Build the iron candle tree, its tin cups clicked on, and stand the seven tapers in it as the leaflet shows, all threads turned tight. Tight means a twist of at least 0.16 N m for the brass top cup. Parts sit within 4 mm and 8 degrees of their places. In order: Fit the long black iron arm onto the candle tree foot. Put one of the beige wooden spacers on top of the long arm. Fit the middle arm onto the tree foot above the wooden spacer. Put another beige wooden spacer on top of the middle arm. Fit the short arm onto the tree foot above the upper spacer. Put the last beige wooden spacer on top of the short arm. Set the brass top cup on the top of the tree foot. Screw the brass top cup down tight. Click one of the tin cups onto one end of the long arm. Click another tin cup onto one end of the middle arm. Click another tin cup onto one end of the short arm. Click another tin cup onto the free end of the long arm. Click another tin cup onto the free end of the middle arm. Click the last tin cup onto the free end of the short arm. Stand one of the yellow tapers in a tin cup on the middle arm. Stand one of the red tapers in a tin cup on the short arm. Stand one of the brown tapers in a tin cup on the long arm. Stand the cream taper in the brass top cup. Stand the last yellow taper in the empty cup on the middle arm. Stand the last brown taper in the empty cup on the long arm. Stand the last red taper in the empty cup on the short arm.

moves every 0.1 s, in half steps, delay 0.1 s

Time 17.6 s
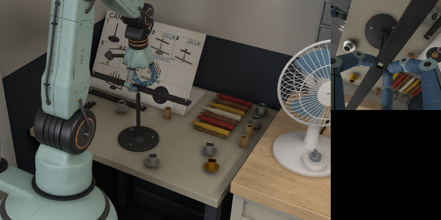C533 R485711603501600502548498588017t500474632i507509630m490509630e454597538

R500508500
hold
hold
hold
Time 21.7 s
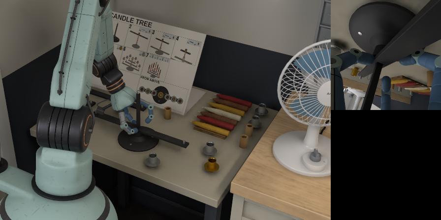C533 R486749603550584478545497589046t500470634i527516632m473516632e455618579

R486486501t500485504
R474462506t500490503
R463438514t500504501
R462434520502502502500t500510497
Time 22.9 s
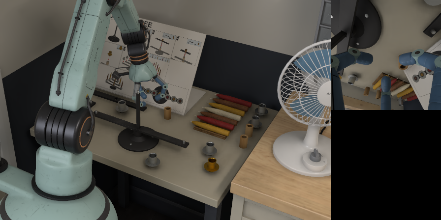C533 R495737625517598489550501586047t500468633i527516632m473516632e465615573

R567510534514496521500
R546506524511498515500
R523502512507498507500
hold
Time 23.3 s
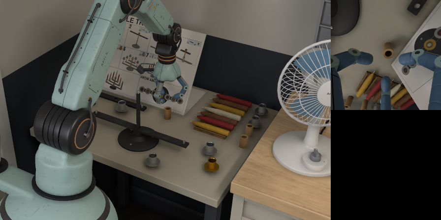C533 R509740633501600499549501587047t500468633i527516632m473516632e475621575

hold
hold
R498524500
R496548500
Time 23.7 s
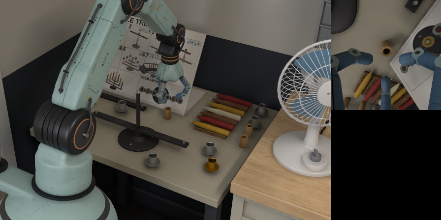C533 R510740634500600500548500588047t500468633i527516632m473516632e476621575

R496558502
R498554502
R498544500
R498532500
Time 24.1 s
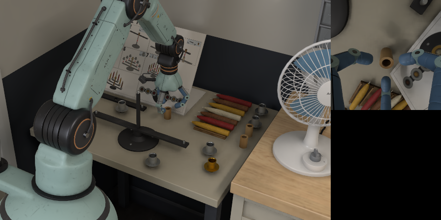C533 R509751634500600500548500588047t500468633i527516632m473516632e478627580

R500516500
R500506500
hold
Rt500504499i496497500m504497500
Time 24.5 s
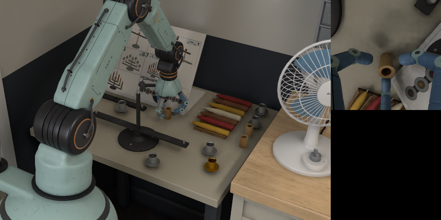C533 R509755634500600500548500588047t500468633i527516632m473516632e479629581

hold
hold
Rt500504500i496498500m504498500
Rt500506500i496498500m504498500
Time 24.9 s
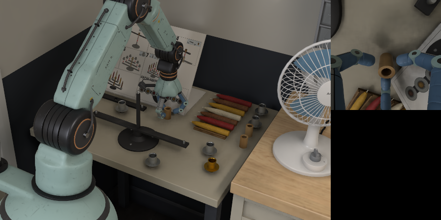C533 R509755634500600500548500588038t500472632i524514632m477513632e479629581

Ri496498500m504498500
Ri496498500m504498500
Rt500503500i496498500m504498500
Ri496498500m504498500
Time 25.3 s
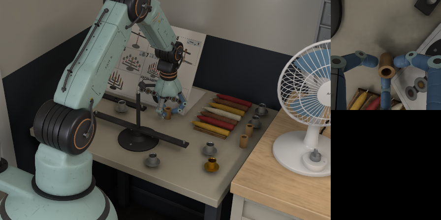C533 R509755634500600500548500588028t500478632i519511632m481511632e479629581

Rt500503500i496497500m504498500
Rt500503500i496497500m504498500
Rt500499500i500499500m500499500
Rt500501499i497499498m503498498
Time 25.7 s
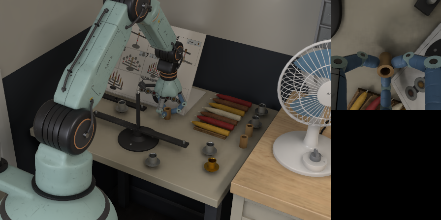C533 R509755634500600500548500588022t500480633i516509633m484509633e479629581

Rt500503498i495497496m505497496
Rt500505497i493497495m507496495
hold
Ri494497497
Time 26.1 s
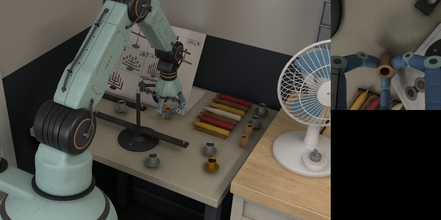C533 R509755634500600500548500588021t500480632i516509631m485508632e479629581

Rm506497497
hold
R500496500
R500470500
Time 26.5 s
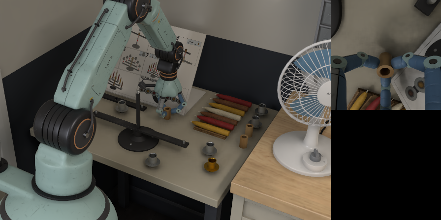C533 R509755634500600500548500588020t500480632i516509632m485508632e479629581

R498442496500502500500
R486420483500510500500
R475410468500518500500
R468402459500522500500
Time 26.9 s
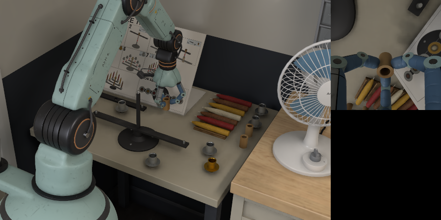C533 R507742632500600500553500585020t500480632i516509632m485508632e476622576

R465406453500524500500
R463408451500526500500
R461410449500526502500
R459412446500526502500
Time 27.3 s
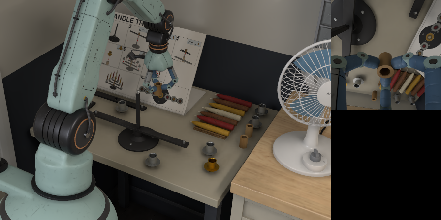C533 R499721622501600501567498574020t500480632i516509632m485508632e467608561

R456416442498526502500
R454426436498526502500
R454442434498526500500
R461462443498520502500
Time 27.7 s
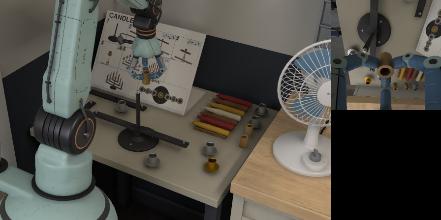C533 R490704608501600502580498559020t500480632i516509632m485509632e456598542

R470480457496514502500
R484494477
hold
hold
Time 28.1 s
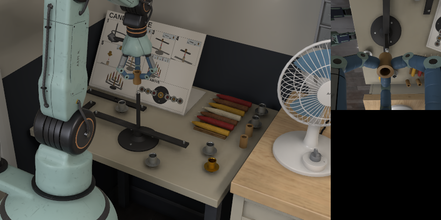C533 R484700601500600500585500552020t500480632i516509632m485509632e451595531

hold
R502516504
R505532506498500500500
R505536506
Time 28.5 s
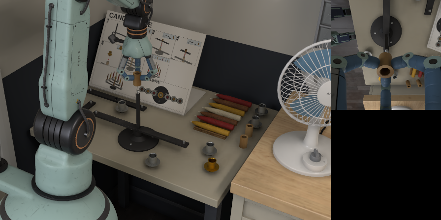C533 R484702601500600499585500552020t500480632i516509632m485509632e451596532

R502530502
R502524500
R500522500
R500522502
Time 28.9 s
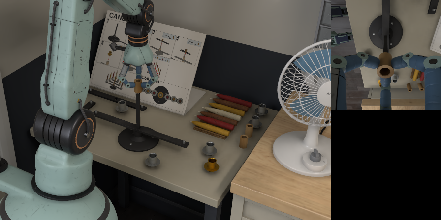C533 R485708601500600499585501552020t500480632i516509632m485509632e453597537

R500520500
R500512500
R500504500
hold
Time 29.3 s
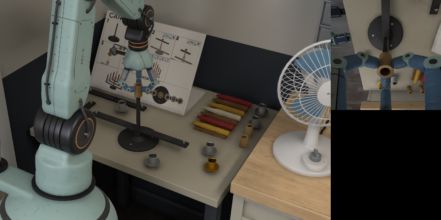C533 R485712602500600499585501552020t500480632i516509632m485509632e454597539

hold
R500520500
R500538500
R500538502494500501500
R500530500488500499500
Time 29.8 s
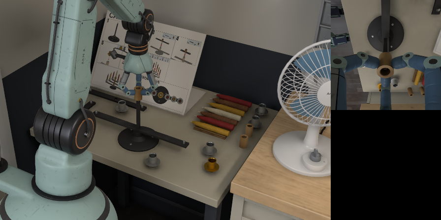C533 R485716602500600499585501552020t500480632i516509632m485509632e455598541

R500524502478500500500
R500520502470500499500
R500522504466500499500
R500522502466500499500
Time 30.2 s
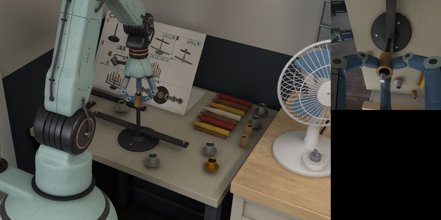C533 R485722601500599483585509552021t500480632i516509631m484508632e459602551

R500524502466500499500
R500524502466500499500
R500528500472500499500
R500534500480500500500i495497499m508497495
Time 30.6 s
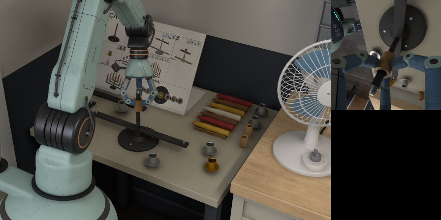C533 R485726601501591459585521548022t500479633i516509630m483508633e463610566

R500544500
R500554500
R500556498
R500550498i496497499m507498495
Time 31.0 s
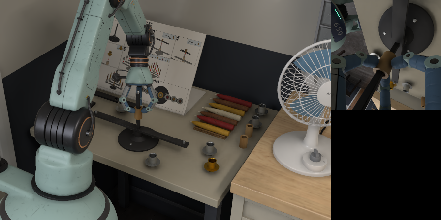C533 R485735601501587451585525546023t500479633i516509631m483508633e466617574

R500540500t500506496i495497499m508498495
R500528500
R500516498m509497495
hold
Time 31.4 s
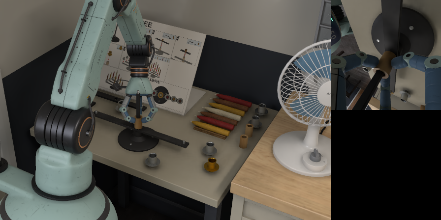C533 R485743601501587451585525546023t500478633i516509631m483509633e467621579

hold
Rt500505497i496497498m506497496
Rt500502499i498499500m502499499
Rt500499500i501500500m499500500
Rt500497500i503502500m497502500
Rt500495500i505503500m496503500
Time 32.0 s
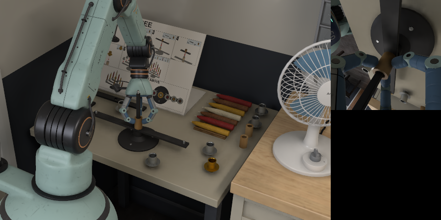C533 R485744601501587451585525546025t500477633i517510632m483509633e467621579

R500502500t500489501i510506501m489507500
Rt500492500m491506500
Rt500496500
R498496502m498501500
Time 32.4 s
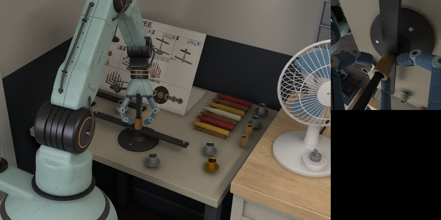C533 R485744601501587451585525546045t500468633i526515632m474515633e468622579

R499478510
R498460524
R494456543504496502500
R488464559508492503500
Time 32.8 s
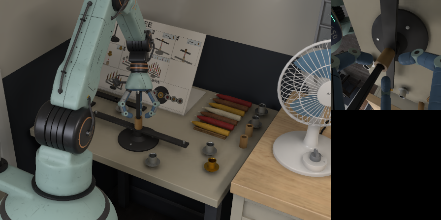C533 R485738605501587451585525546047t500469633i527516633m473516633e467620578

R479484572514484505500
R470504583521478506500
R464516588523478508500
R462518588525478508500
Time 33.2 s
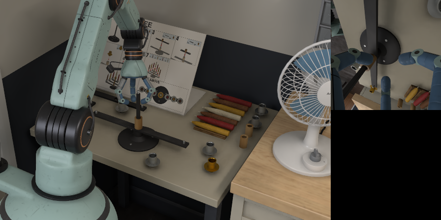C533 R480736622503593462577522560047t500469633i527516633m473516633e463621580

R462520586525476508500
R462520584525476508500
R462520586525476506500
R462518586525478506500
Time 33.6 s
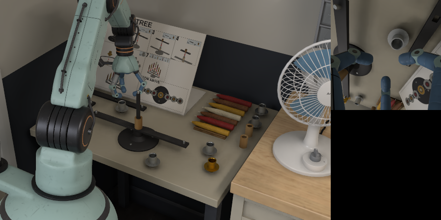C533 R471741641503598480564514575047t500469633i527516633m473516633e460625585

R463518580523480506500
R467518575523480506500
R473514559518484504500
R482508540512488503500
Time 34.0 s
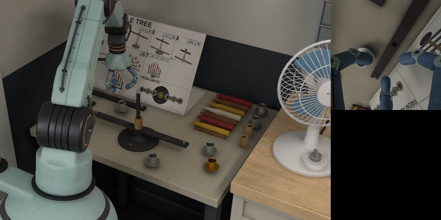C533 R464745658501600496552504586047t500469633i527516633m473516633e457630590

R490504521
R497502506504498500500
hold
hold
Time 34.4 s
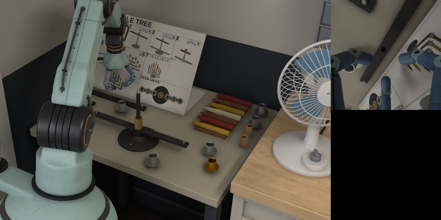C533 R462746662500600500548500588047t500469633i527516633m473516633e456632592

R500522502
R498544502
R498554502
R498552502
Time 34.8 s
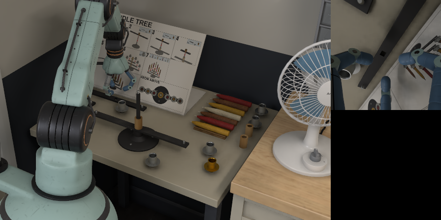C533 R461752663500600500548500588047t500469633i527516633m473516633e456634594

R498542500
R498528498
R498520496
R498514496
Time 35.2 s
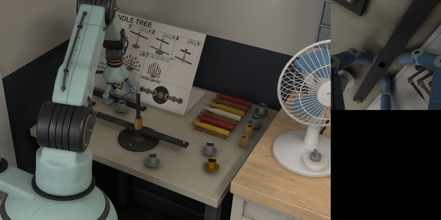C533 R461760662500600500548500588047t500469633i527516633m473516633e456639597

hold
R500504500
Rt500504500i496498500m504498500
hold
Ri496498500m504498500
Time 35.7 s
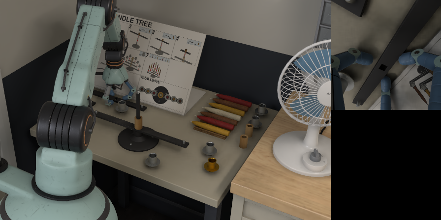C533 R461761662500600500548500588046t500469632i527516632m473515632e456640597

Rt500505500i501500500m504497500
Rt500505500m504497500
hold
Rt500498500m504497500
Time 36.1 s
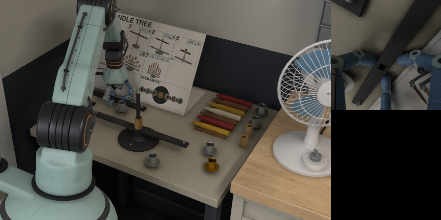C533 R461761662500600500548500588037t500475632i525514632m477513632e456640597

Rt500500499i496498498m503498498
Rt500506496i488493494m510494494
Rt500512494i482490490m515491490
Rt500513494i484491491m514490490
Rt500514494i489491494m511489493
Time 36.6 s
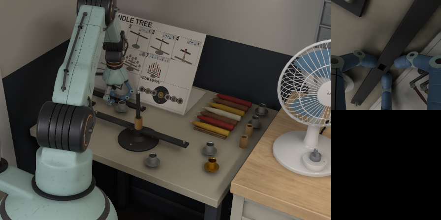C533 R461761662500600500548500588027t500476631i517512629m485512630e456640597

Rt500516493i495490497m507488495
Ri498490497m505488495
Rt500515492i499489497m504487495
R500502500
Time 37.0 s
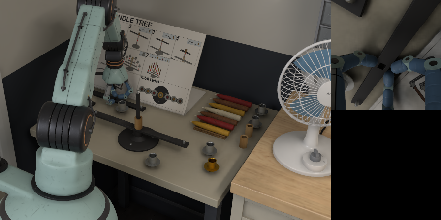C533 R461761662500600500548500588020t500476633i511512628m490511629e456640597

R500494500i494491494m507490492
R500486498
R500474500
R502466498
R507446489t500515490i497494497m505491495
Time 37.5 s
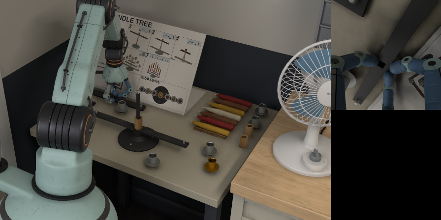C533 R461758662500600500548500588017t500476634i509510626m492510627e456638596

R516430478500498500500
R527418461500496500500
R535416442t500516488i498495498m505492495
R536420434
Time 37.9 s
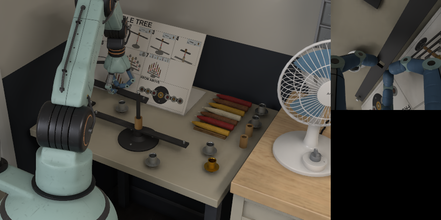C533 R464745657500600500547499588017t500476634i509509626m491510627e457628588

R535424428
R533428425
R533430421
R533430419t500516487i498495499
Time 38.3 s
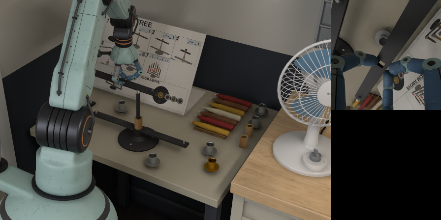C533 R472728642500600501546499589017t500476634i509509626m492510627e459613572

R533432419
R532436417
R532440413
R532448411498502500500
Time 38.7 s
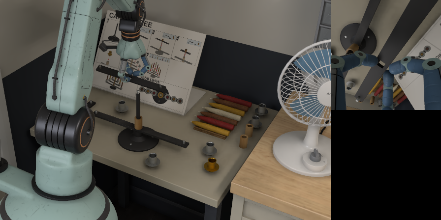C533 R479714624500600501547499589017t500476634i509510626m492510628e458603554

R528458411
R521474426498502500500
R513488447
R508496473i499494499m504491495
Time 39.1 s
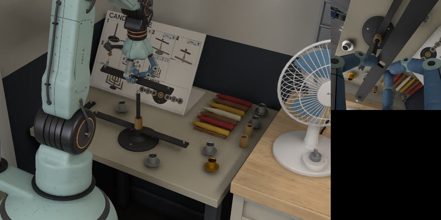C533 R484705606500600501548499588017t500476634i509510626m492510628e454597538

hold
hold
Rt500516486
R500498500498502500500
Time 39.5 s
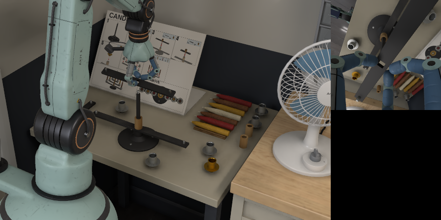C533 R485705603500600500548500588017t500476634i509510626m492510628e453596536

R500502500492502503500
R502506502484500505500i500495500m504491496
R502508504479500508500
R502510504473502509500
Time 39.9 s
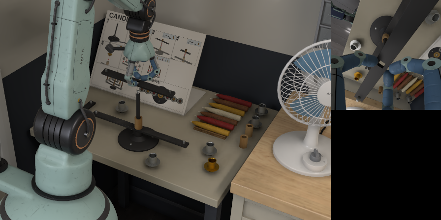C533 R485706603498600494548506587017t500476633i509510627m492510628e454597539

R502512504473502509500
R502510504475502508500t500516487i500493499m504489494
R500508502481502508500
R500508502488500505500
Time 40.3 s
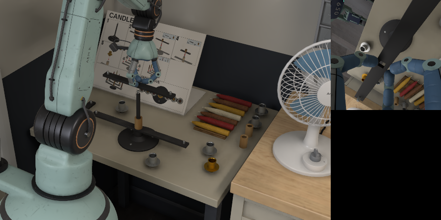C533 R486708603492597477548524584018t500477633i509511627m492511629e460602551

R500512500494500503500
R500516500
R500516500
R500514500
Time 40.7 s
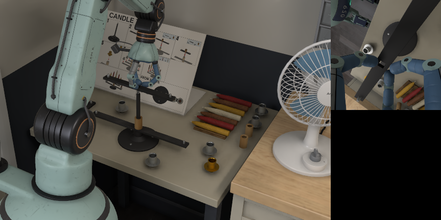C533 R486711603488594469548532582018t500477633i509511627m492511629e462604556

R500508500
hold
hold
R500506498508500495500
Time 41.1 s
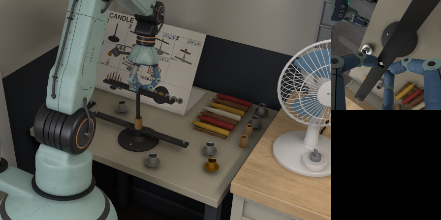C533 R486714603488595469548532582018t500477633i509511627m492511629e462605557

R500514498513498491500
R500518498511498485500
R498522498504500482500
R500530500496500476500
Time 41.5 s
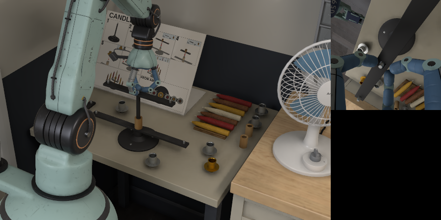C533 R486716603495597476549524584018t500477633i509511627m492511629e461603554

R500534500487500471500i501492500m503488494
R500532500483500469500
R500532500483500467500
R500532500483500467500
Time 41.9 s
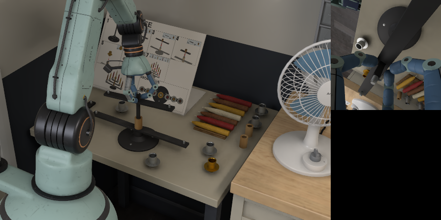C533 R486723602512595470553520583018t500477633i509511627m492511629e459606560

R500530500483500469500
R502526502488500475500i498490497m504497497
R500526502490500481500i497490496m502498499
R502530502
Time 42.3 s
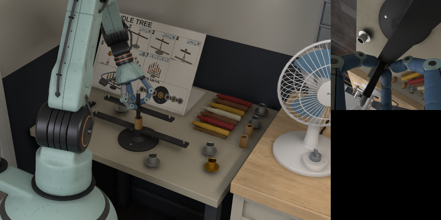C533 R486729602535584458557517580014t500477632i511512629m494504624e457612570

R502534502m499499501
R502534500500502500500
R504530502
R504518502
